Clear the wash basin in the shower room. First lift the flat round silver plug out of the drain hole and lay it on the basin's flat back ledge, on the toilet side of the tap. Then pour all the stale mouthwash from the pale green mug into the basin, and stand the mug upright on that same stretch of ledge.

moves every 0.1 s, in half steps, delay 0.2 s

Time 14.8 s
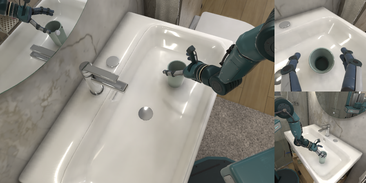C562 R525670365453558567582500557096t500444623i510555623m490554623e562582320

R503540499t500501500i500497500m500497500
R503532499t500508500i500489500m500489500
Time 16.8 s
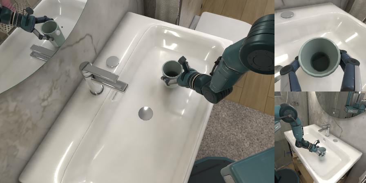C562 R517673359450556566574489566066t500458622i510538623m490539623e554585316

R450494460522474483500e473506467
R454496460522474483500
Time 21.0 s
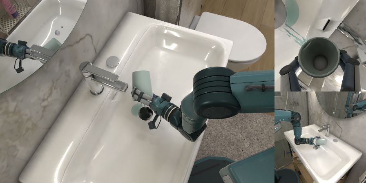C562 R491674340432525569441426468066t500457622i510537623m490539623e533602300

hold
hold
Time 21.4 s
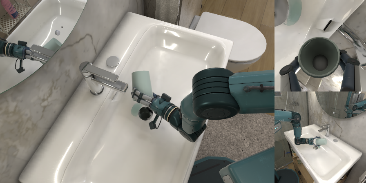C562 R491674340432524569440428466066t500457622i510537623m490539623e532602300

hold
hold
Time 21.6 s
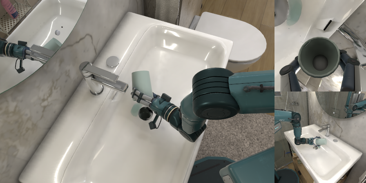C562 R491674340432524569440428466066t500457622i510537623m490539623e532602300

hold
hold
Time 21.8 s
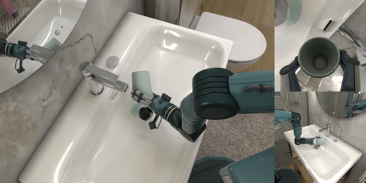C562 R491674340432524569440428466066t500457622i510537623m490539623e532602300

hold
R502498497493502507500
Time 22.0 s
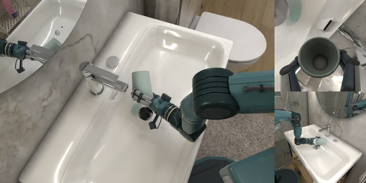C562 R491674340432524569440428466066t500457622i510537623m490539623e532602300

R502498497485506517500
R503498499474510526500
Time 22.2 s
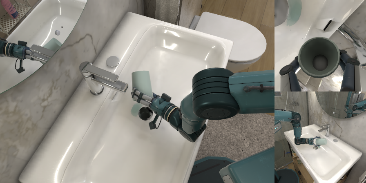C562 R491674340432524569441426468066t500457622i510537623m490539623e532602300

R503498499464512536500
R503498499452516548500
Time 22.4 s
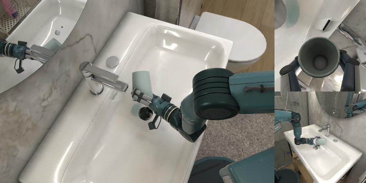C562 R491674340432524569447418477066t500457622i510537623m490539623e533602300

R503498499445520555500
R501498498442520560500
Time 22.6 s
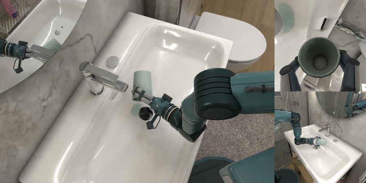C562 R491674340432525569462408495066t500457622i510537623m490539623e534602300

R503498499442520560500
R503498499444520557500
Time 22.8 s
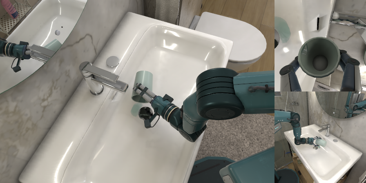C562 R491674340432524569483403517066t500457622i510537623m490539623e536603300

R503498499448518550500e517502499
R501498498457516544500
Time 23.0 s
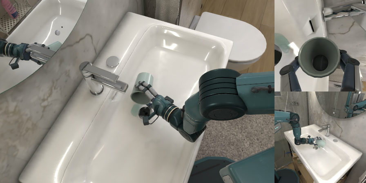C562 R491673340432524569506408538066t500457622i510537623m490539623e537603300

R503496502461512537500
R506482525464510527500
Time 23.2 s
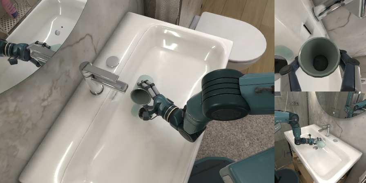C562 R490673340432524569519415549066t500457622i510537623m490539623e539603300

R505462550466510517500
R506454563467510512500
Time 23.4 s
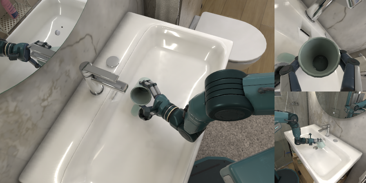C562 R491673340431525568532426559066t500457622i510537623m490539623e540601302

R507454565467508512500
R504454566467510512500
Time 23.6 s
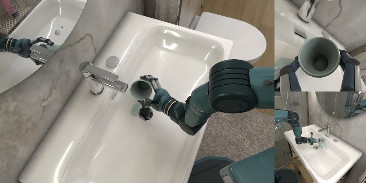C562 R491669347433530567538436567066t500457622i510537623m490539623e543594307

R501452567467512512500
R497452569467512512500
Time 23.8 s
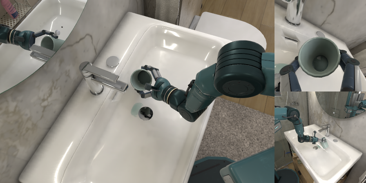C562 R491664354433535566543447573066t500457622i510537623m490539623e546587312

R495454570468512511500
R493454573468514511500
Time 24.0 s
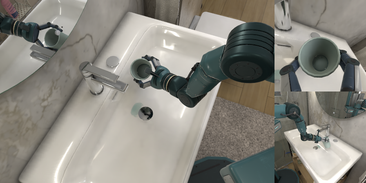C562 R491659361435541564549458577066t500457622i510537623m490539623e549582317

R488456573468514511500
R477456575468514511500
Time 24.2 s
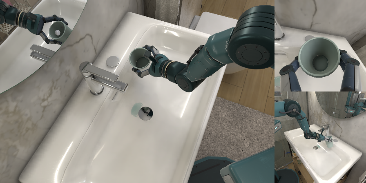C562 R490654371436547561555473579066t500457622i510537623m490539623e551577321

R464460577471514508500
R448472573479512508500
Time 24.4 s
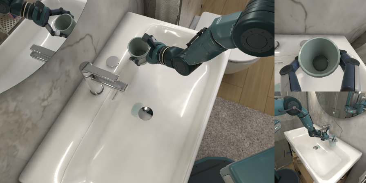C562 R488649379437552558560485578066t500457622i510537623m490539623e553575325

R437488564485508505500
R436506554489504503500
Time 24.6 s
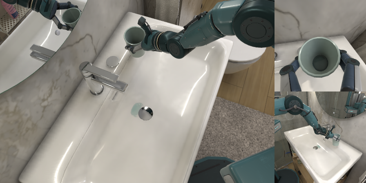C562 R482646387439555557564493576066t500457622i510537623m490539623e551576329

R442520544491502504500
R468534525
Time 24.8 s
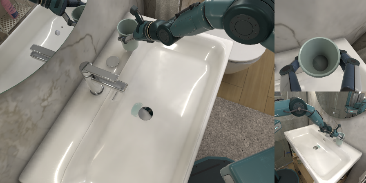C562 R475647394439557555566498575066t500457622i510537623m490539623e546581332

R493542507
R504540498
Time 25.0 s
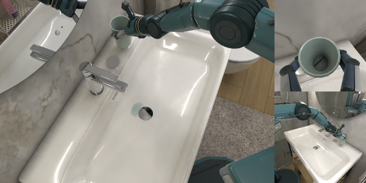C562 R470651398439558554566500575066t500457622i510537623m490539623e544590334

R502532497
R502516497
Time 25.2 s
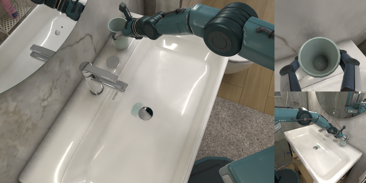C562 R470654398439558554566500575066t500457622i510537623m490539623e544595333

R502504497
hold
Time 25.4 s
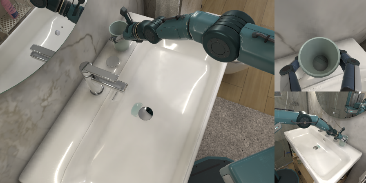C562 R470657398439558554566500575066t500457622i510537623m490539623e544598333

hold
R502500497500502500500t500514499i500488499m500486499
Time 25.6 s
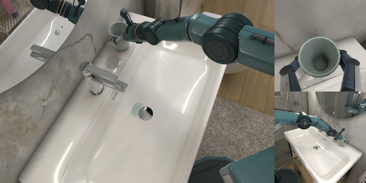C562 R470657398439557554566500575066t500457622i510537623m490539623e544598333

Rt500501500i500500501m500500501
Rt500499500i500502500m500502500
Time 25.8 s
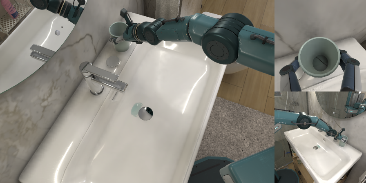C562 R470657398439557554566500575067t500457622i510538623m490539623e543597333

Rt500498500i500503500m500503500
Rt500497500i500503500m500503500
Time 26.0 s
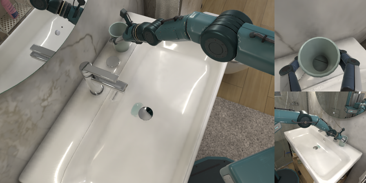C562 R470657397439557555566499575070t500455622i510539624m490541624e543596333

Rt500493500i500508500m500507500
R503498499t500491500i500511500m500510500
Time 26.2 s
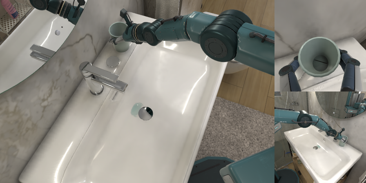C562 R470658397439558555567500575072t500454622i510540623m490542623e543596333

Rt500494500
Rt500498500
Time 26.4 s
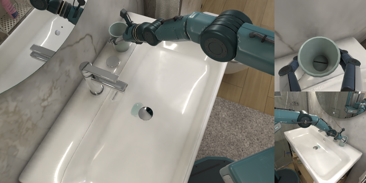C562 R470658398439558555567500575083t500449622i510546624m490547624e543596333

hold
hold
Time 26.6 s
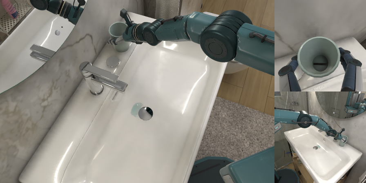C562 R470658398439558555567500575090t500447622i510550624m490551624e543596333

hold
R509490494t500493501i500508500m500507500
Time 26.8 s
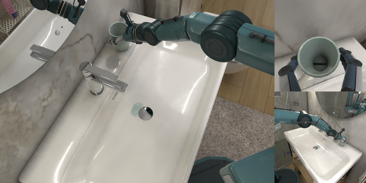C562 R470658398439558555567500575090t500447622i510551623m490552623e543596333

R519478484t500490501i500511500m500511500
R534466472t500492500m500509500
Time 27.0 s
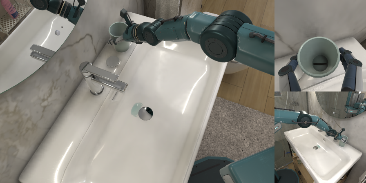C562 R471657397439557555566500575093t500445622i510553624m490553624e543595333

R544454464t500496500
R550446458i500501500m500501500
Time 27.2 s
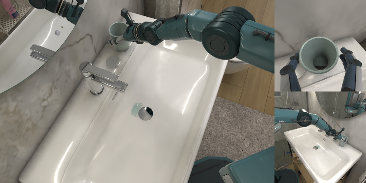C562 R473655396439557555567500575106t500439623i510560623m490560623e545588333

R552446454t500499500
R548450457
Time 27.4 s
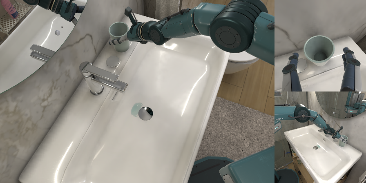C562 R479648390439557555567500575106t500437623i510562623m490563623e549580331

R544456464e543452472
R535464470
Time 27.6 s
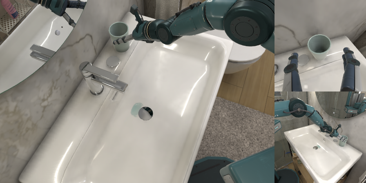C562 R484643386439557555567500575106t500436623i510563623m490563623e553573328

R528472477
R517482484
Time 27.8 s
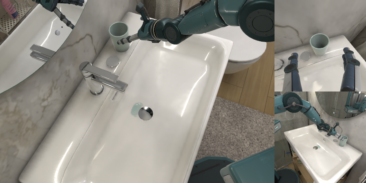C562 R487640383439557555567500574106t500436623i510563623m490563623e557569325

hold
hold
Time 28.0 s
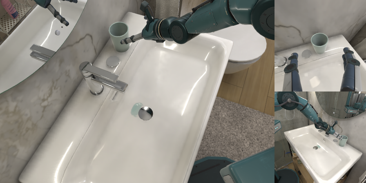C562 R489637381439557555567500575106t500436623i510563623m490563623e559566324

R503500499
hold
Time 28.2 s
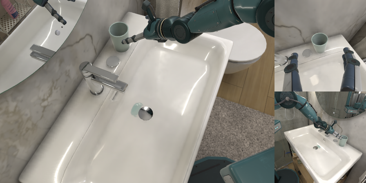C562 R489637380439557555567500575106t500436623i510563623m490563623e559566323

hold
hold
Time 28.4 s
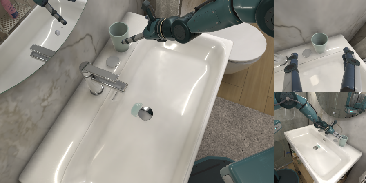C562 R489637381439558555567500575106t500436623i510563623m490563623e559566323

hold
hold
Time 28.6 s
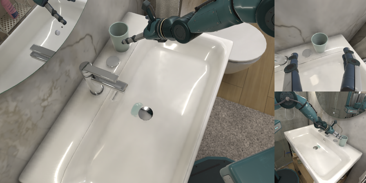C562 R490637380439558555567500575106t500436623i510563623m490563623e559566323

hold
hold
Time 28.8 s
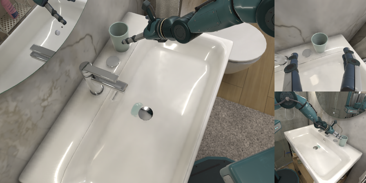C562 R490637381439558555567500575106t500436623i510563623m490563623e559566323

hold
hold
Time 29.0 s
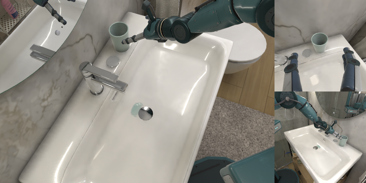C562 R490637381439558555567500575106t500436623i510563623m490563623e559566323

hold
hold
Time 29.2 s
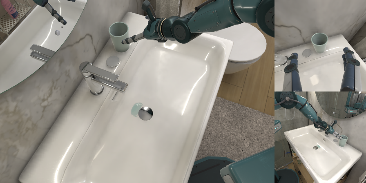C562 R490637381439558555567500575106t500436623i510563623m490563623e559566323

hold
hold
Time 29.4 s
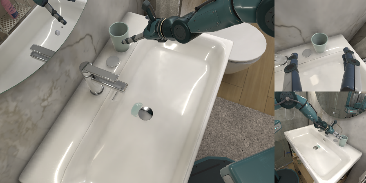C562 R490637381439558555567500575106t500436623i510563623m490563623e559566323

hold
hold
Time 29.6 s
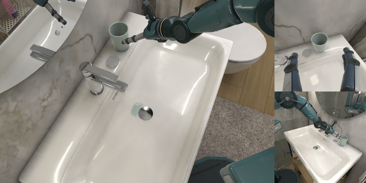C562 R490637381439558555567500575106t500436623i510563623m490563623e559566323

done
